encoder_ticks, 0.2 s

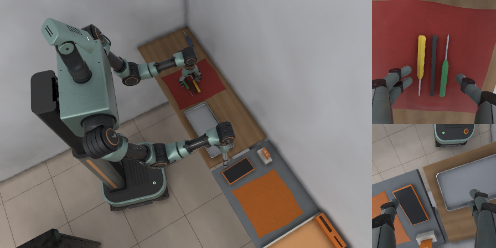R joints 27 0 87 0 -114 -90, 544 -237 117, 0 0 -100, 0 100 0, 126, tips 0 -75 146, 12 74 147, -12 74 147. L joints 16 1 88 1 -104 14, 503 243 38, 0 0 -100, -97 -23 0, 82, tips 0 50 145, 12 -49 146, -12 -49 147. Torso joints 826. Base. Camera 301 -688 1493, 7 42 -91, 97 -23 -3
2353,2046,3039,2045,753,1024,126,0,-75,146,12,74,147,-12,74,147,2231,2057,3050,2056,862,2202,82,0,50,145,12,-49,146,-12,-49,147,826,0,0,2048

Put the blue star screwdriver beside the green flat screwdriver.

2352,2046,3040,2045,752,1024,126,0,-75,146,12,74,147,-12,74,147,2237,2053,3034,2053,873,2202,83,0,50,145,12,-49,147,-12,-50,147,826,0,0,2048
